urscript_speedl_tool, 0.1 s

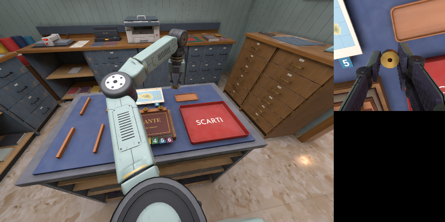R 50 369 588, 0 100 -2, 100 0 -6, 24. Base. Camera 1351, 0 71 71, 100 0 0

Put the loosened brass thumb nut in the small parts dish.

speedl(in_tool([0.097, 0.062, 0.121, 0.05, -0.04, 1.85]), a=5)
rq_move(223)
set_base([0.000, 0.000, 0.00])
